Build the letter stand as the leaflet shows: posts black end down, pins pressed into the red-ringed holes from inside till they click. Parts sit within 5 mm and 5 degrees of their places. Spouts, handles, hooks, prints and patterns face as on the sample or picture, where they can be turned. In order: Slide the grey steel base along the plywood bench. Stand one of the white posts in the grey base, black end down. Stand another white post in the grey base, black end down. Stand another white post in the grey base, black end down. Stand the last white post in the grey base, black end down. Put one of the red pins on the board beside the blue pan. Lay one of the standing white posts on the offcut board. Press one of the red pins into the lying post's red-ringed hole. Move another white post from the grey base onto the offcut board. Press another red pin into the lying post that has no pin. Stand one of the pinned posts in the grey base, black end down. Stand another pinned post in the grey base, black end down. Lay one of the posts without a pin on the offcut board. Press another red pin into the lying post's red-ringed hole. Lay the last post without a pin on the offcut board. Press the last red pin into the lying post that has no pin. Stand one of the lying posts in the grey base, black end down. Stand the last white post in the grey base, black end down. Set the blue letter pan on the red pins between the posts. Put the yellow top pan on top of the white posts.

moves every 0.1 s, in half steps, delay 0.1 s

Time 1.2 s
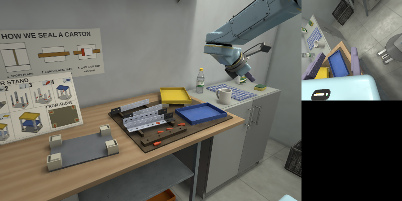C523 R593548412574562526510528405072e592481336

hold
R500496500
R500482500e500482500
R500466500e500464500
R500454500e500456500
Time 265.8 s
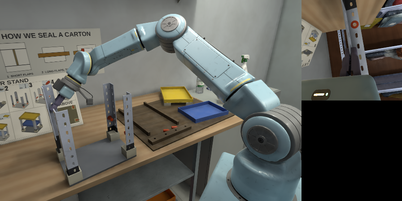C523 R413570398444571457561501421002e519509413

hold
hold
R498506498
hold
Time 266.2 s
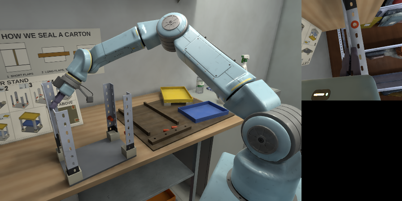C523 R414568398443570457561501421002e520509413

hold
R502498500502500500500
hold
R500494498
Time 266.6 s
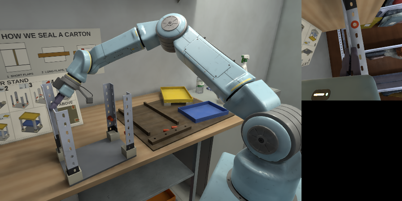C523 R414569398444571457561501421002e519508412

R500486500
R503470506504500499500
R504456514510500497500
R510446527517498491500
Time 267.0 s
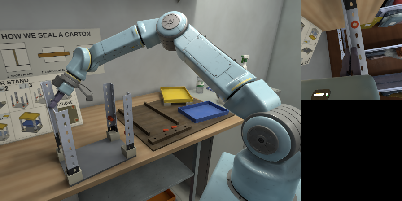C523 R414566398444571458561502421002e520507411

R520446540524498486500
R533452558528500484500
R546464568530500481500
R556480581529500480500
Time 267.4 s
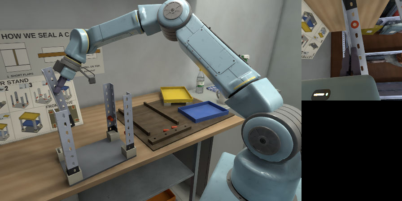C523 R418555406451582471562509422002e521498404

R565490585527500478500
R567500585525502478500
R572508588525502476500
R573516586524504474500
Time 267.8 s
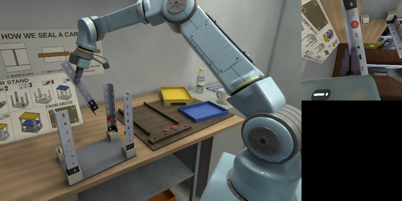C523 R431552424465593489564515424002e524493401

R571520585523504474500
R571524583521504475500
R573530584520504473500
R572534580518506473500
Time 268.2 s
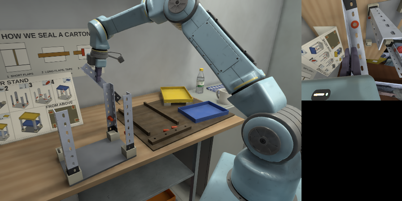C523 R447556442483598506564516425002e526492402

R572538578520506471500
R570542577518506471500
R565546573518506469500
R563552572518506469500
